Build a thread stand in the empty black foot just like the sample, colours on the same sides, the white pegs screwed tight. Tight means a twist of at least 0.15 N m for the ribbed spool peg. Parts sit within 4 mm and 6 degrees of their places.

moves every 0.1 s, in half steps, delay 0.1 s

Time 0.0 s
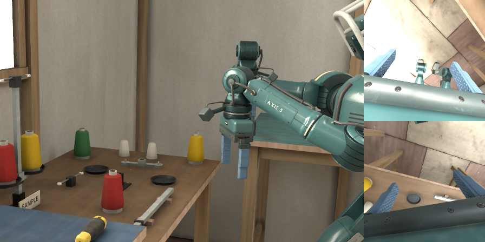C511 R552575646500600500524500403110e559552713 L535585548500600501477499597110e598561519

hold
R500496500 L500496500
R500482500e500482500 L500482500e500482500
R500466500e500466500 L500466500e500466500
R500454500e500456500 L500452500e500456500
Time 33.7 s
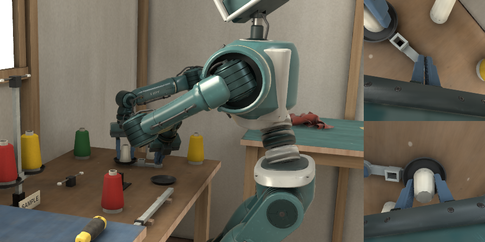C511 R453626710500600500401500487040e516555748 L483627707479582553593500537004e475575605

R500500500501620498500
R498500499499620497500
R497500501499618497500
R497500501499618497500
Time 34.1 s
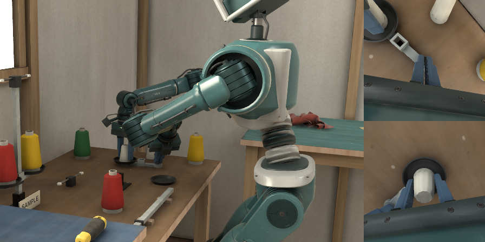C511 R453626710500600500428500570040e517557748 L483627707479582553593500537004e475575605

R497500501499620497500
R497500501498620499500
R497500501500618500500
R497500501501620498500
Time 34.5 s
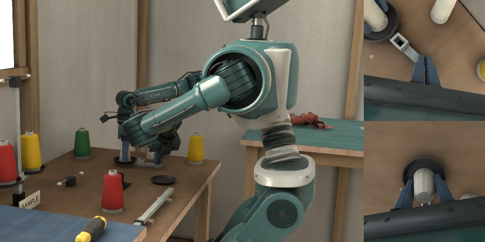C511 R453626710500600500508500600039e517560748 L483627707478582553593501537004e475575605

R497500501501620498500
R497500501500620500500
R497500501500618500500
R497500501501618498500
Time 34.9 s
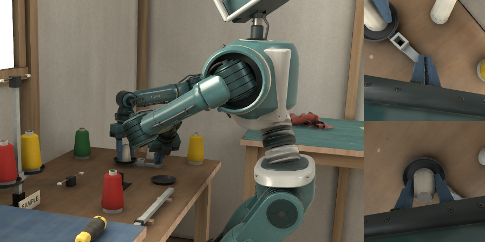C511 R453627710500600500583500556039e518563747 L483627707478582553593500537004e475575605

R497500501501620498500
R498500499500614500500e502508496
R498500499500574500500
R498500499500536500510
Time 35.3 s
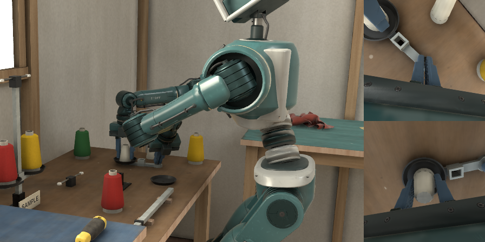C511 R453627710500600500596500473039e519566746 L483627707479582553593500537004e475575605

R498500499500512500508
hold
hold
R500500500500492500500
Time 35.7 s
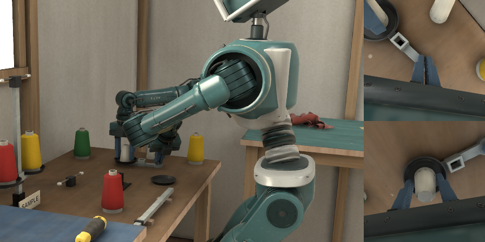C511 R453627710500600500591500458047e519566746 L484627707479582553593500537004e475575605

R500500500500450500500
R500500500499406502500
R502500501499384502500
R502500501501380503500
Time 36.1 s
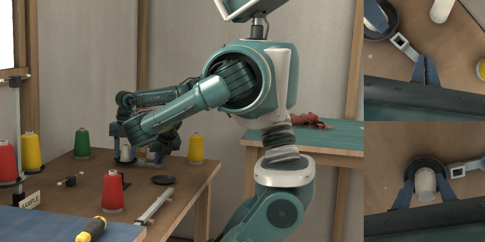C511 R453627710500600500600500493047e518565746 L484627707479582553593500537004e475575605

R500500500501380503500
R500500500499380502500
R499498502499378502500
R500500500501380503500
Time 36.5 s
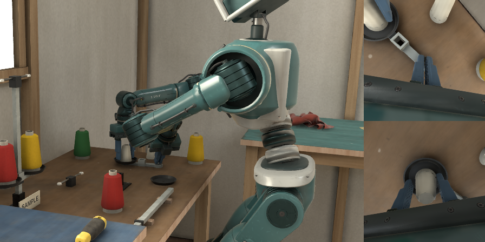C511 R453627710500600500568500573047e518562747 L484627707479582553593500537004e475575605

R500500500501380503500
R500500500500380500500
R502500501500380500500
R500500500499380502500
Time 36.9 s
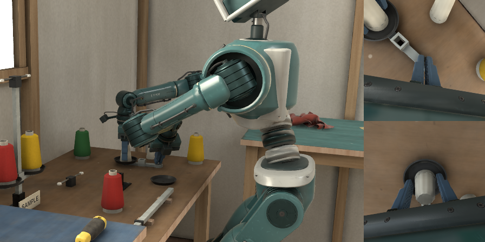C511 R453627710500600500485500599047e517559748 L484627707479582553593500537004e475575605

R500500500499380502500
R500500500501380503500
R500500500501380503500
R500500500499380502500
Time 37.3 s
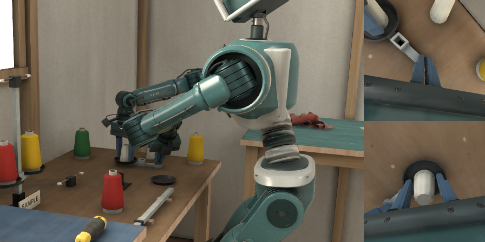C511 R453627710500600500413500550047e516557748 L484627707479582553593500537004e475575605

R500500500499380502500
R500500500499380502500
R500500500500380500500
R500500500499380502500
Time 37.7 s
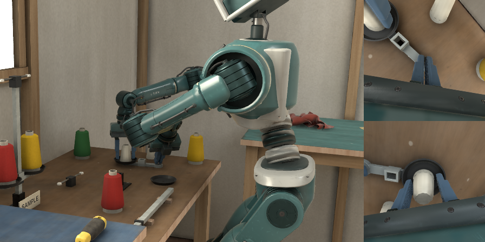C511 R453627710500600500407500464047e516555748 L484627707479582553593500537004e475575605

R500500500499382502500
R501500503501380503500
R500500500501378503500
R500500500500386500500
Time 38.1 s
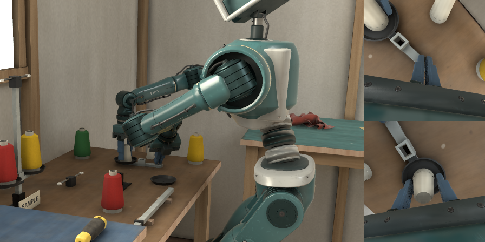C511 R453627710500600500470500405047e515553748 L484627707479582553593500537004e475575605

R500500500500430500500e496488500
R500500500500476500500
hold
R500500500500500500500
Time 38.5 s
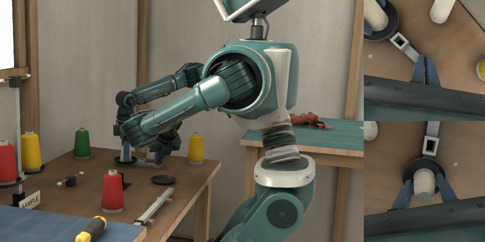C511 R453627710500600500523500403047e515551748 L484627707479582553593500537004e475575605

R500500500500500500460
R502500501500500500460
R502500501500500500460
R500500500500500500490
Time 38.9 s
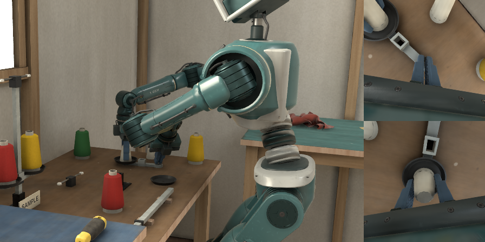C511 R453627711500600500523500403039e515551749 L484627707479582553593500537004e475575605

R500500500500508500490
R501500498500550500490
R501500498501594498500
R501500498501614498500
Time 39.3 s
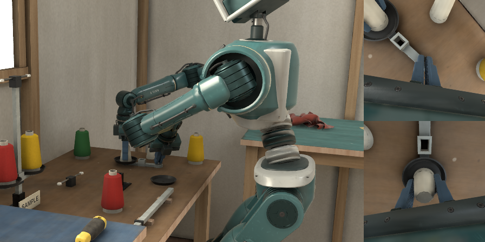C511 R453627710500600500499500400039e515551749 L484627707479582553593500537004e475575605

R500500500499618497500
R500500500499620497500
R500500500499620497500
R501500498499620497500
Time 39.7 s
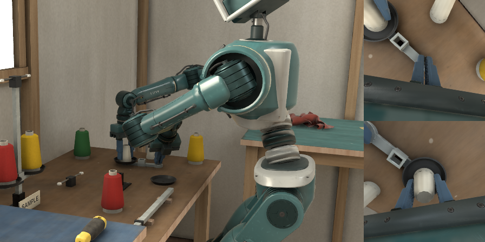C511 R453627710500600500422500438039e515553748 L484627707479582553593500537004e475575605

R501500498499620497500
R498500499499620497500
R498500499499618497500
R498500499501620498500
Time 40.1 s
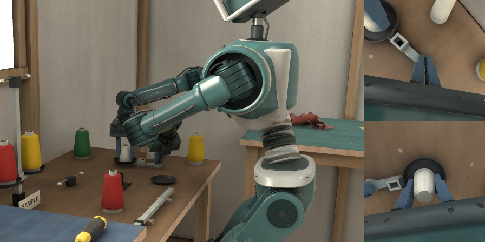C511 R453627710500600500402500521039e516555748 L483627707479582553593500537004e475575605

R498500499499618497500
R498500499499618497500
R497500501499620497500
R497500501499620497500
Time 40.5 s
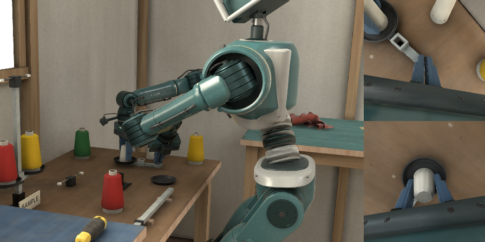C511 R453627710500600500454500589039e517558748 L483627707478582553593500537004e475575605

R497500501499620497500
R497500501501620498500
R497500501501620498500
R497500501500620500500
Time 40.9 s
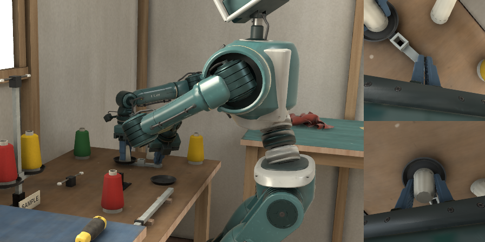C511 R453627710500600500540500591039e517561747 L483627707478582553593501537004e475575605

R496500503500618500500
R496500503501620498500
R497500501501620498500
R497500501501620498500
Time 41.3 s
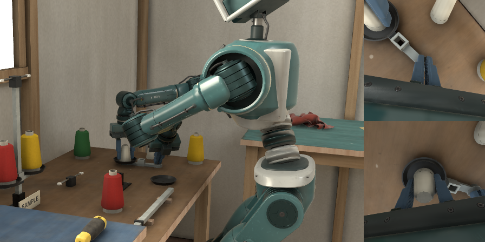C511 R453627710500600500596500526039e518564747 L483627707478582553593500537004e475575605

R497500501500612500500
R497500501500576500500
R498500499500534500510
R498500499500512500500
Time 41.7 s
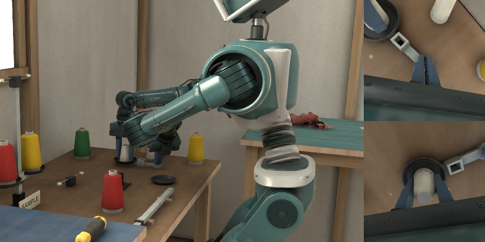C511 R453627710500600500592500461039e519567746 L483627707479582553593500537004e475575605

hold
hold
R502500501500490500500
R502500501499450502500
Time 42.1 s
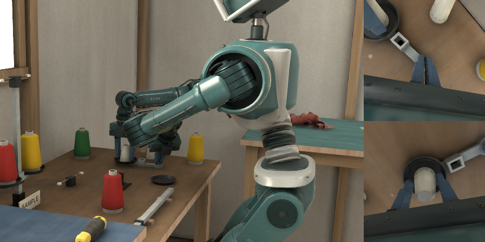C511 R453627710500600500591500459049e519567745 L484627707479582553593500537004e475575605

R500500500501406503500
R500500500501384503500
R500500500500380500500
R500500500500380500500e493476505
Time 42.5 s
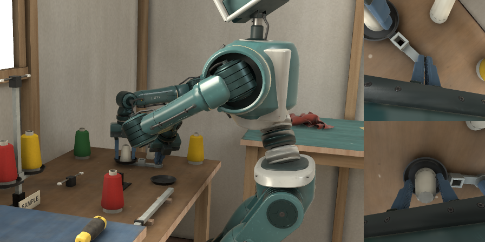C511 R453627710500600500596500526049e519565746 L484627707479582553593500537004e475575605

R501500498499380502500
R500500500501380503500
R500500500501380503500
R500500500499380502500
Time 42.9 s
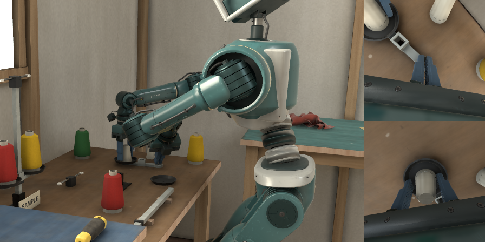C511 R453627710500600500540500592049e517561747 L484627707479582553593500537004e475575605

R502500501499380502500
R499500502499380502500
R500500500499380502500
R500500500501380503500
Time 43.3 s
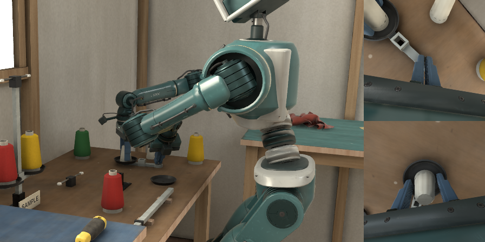C511 R453627710500600500453500588049e517558748 L484627707479582553593500537004e475575605

R500500500501380503500
R500500500499380502500
R500500500500380500500
R501500503501380503500
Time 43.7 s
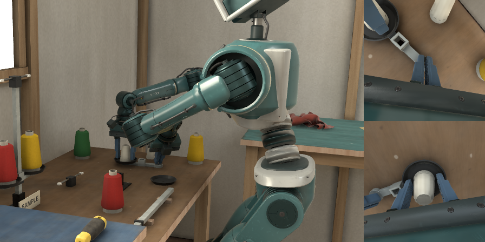C511 R453627710500600500402500519049e516556748 L484627707479582553593500537004e475575605

R500500500499380502500
R500500500499380502500
R501500498499380502500
R502500501501380503500
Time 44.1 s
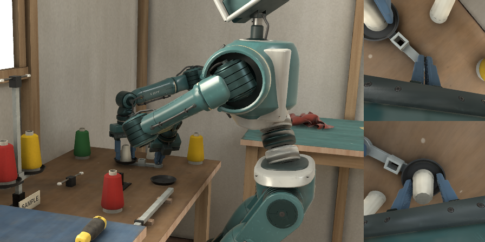C511 R453627710500600500424500435049e516554748 L484627707479582553593500537004e475575605

R500500500501380503500
R500500500502380501500
R500500500500388500500
R500500500500430500500
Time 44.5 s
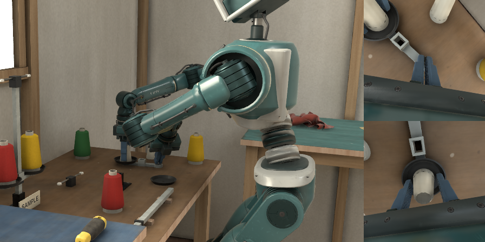C511 R453627710500600500503500400049e515553748 L484627707479582553593500537004e475575605

R500500500500476500500
hold
R500500500500500500500
R499500502500500500460
R499500502500500500460
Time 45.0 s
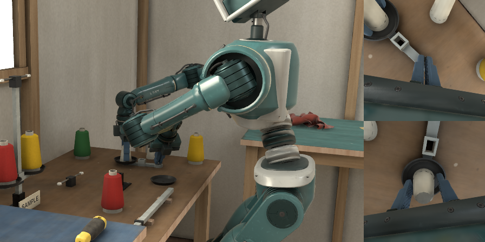C511 R453627710500600500523500403049e515552748 L484627707479582553593500537004e475575605

R499500502500508500460
R499500502500548500460
R500500500500590500500e498500499
R500500500501608498500
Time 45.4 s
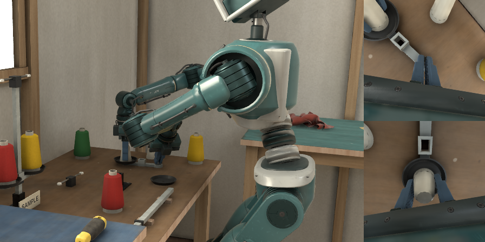C511 R453627711500600500500500400040e515552748 L484627707479582553593500537004e475575605

R500500500501612498500
R501500498500614500500
R499500497498612499500
R498500499499614497500
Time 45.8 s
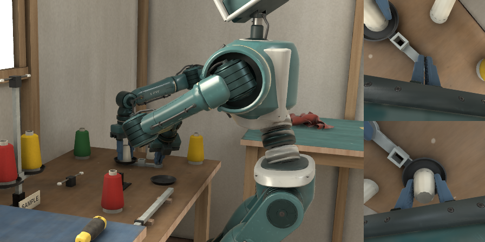C511 R453627711500600500426500433039e515553748 L484627707479582553593500537004e475575605

R498500499499614497500
R500500500501614498500
R500500500501612498500
R498500499499612497500
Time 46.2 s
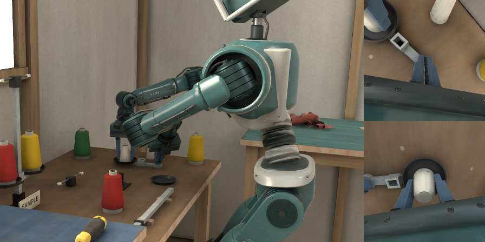C511 R453627710500600500401500511039e516555748 L483627707479582553593500537004e475575605

R498500499499612497500
R498500499499612497500
R498500499499612497500
R498500499500614500500
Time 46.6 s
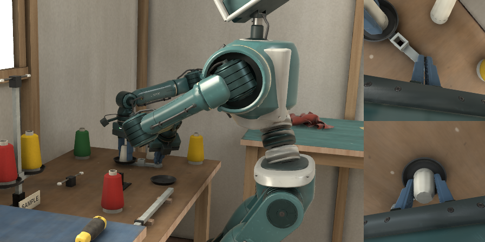C511 R453627710500600500442500581039e517558748 L483627707479582553593500537004e475575605

R497500501500610500500
R497500501500596500500
R497500501500582500500
R497500501500564500500
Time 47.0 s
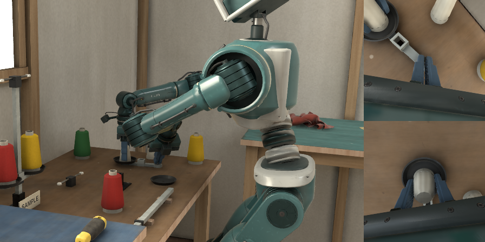C511 R453627710500600500514500599039e517560748 L483627707478582553593501537004e475575605

R497500501500548500500
R497500501500536500500
R497500501500526500500
R497500501500514500500
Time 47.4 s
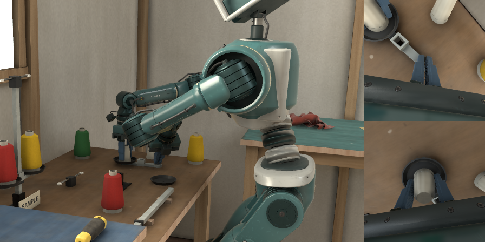C511 R453627710500600500546500589039e518561747 L483627707478582553593501537004e475575605

hold
hold
R497498501500530500500
R497498501500554500500
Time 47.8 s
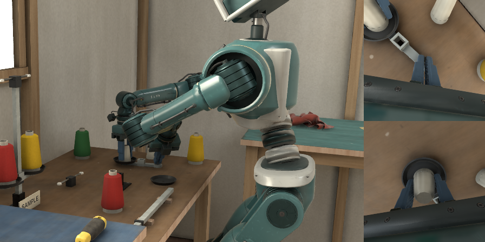C511 R453627710500600500551500586039e518561747 L483627707478582553593500537004e475575605

R497498501500540500500
hold
R496498498499504502500
hold
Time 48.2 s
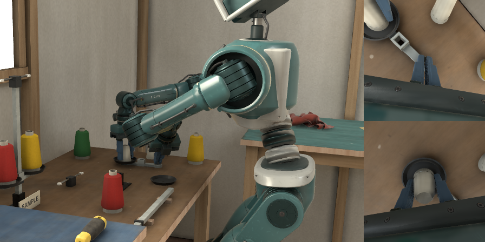C511 R453627710501600500570500572039e518562747 L483627707478582553593501537004e475575605

hold
R500500500500500500500
hold
hold
hold
R500500500
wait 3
R500500500500500500518 L502500501500500500517
hold
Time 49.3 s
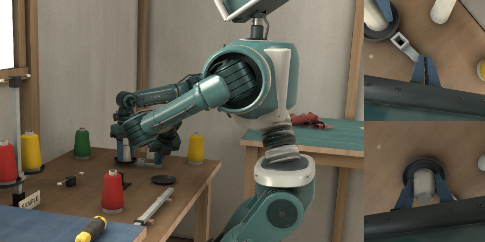C511 R453627710500600500570500571039e518562747 L483627707478582553593500537004e475575605

hold
hold
hold
hold
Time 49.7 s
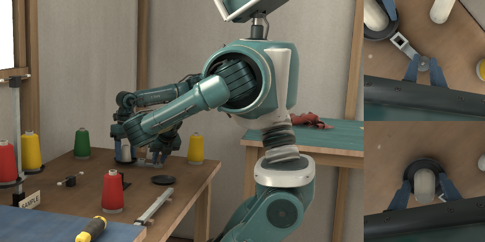C511 R453627710500600500570500571057e518562747 L484627707479582553593500537021e475575605

R498476499 L503476488
R498450499499498502500 L508454470498504499500
R498436504499482502500 L511460445483520503500
R504438511500462500500 L514482420463540507500
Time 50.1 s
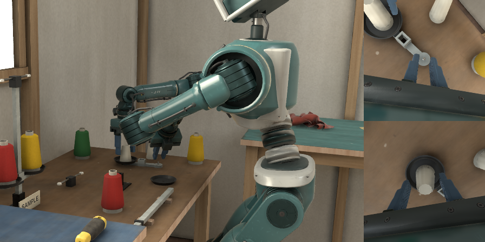C511 R453620710500600500569500573057e518560748 L485621703480583552594501535021e473573603

R505440518500436500500 L515496392447558508500
R507446523502416501500 L516504375441566507540e465430472
R509460531502408501500 L516510375444568502540
R512478539499406502500 L514514383449564495540
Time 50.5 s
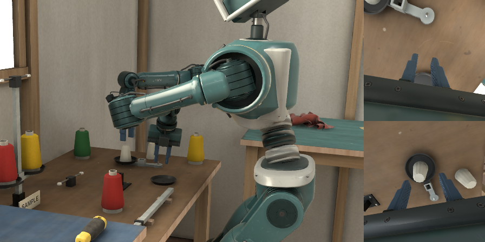C511 R454608714500600500524500597057e519553752 L488620679491597525599512490031e466561597

R513496546499406502500 L512514410461550492540
R513508551500406500509 L508514437473536491540
R516514554500406500500 L505510467485520495540
R515516556502406501500 L501504489494506499540
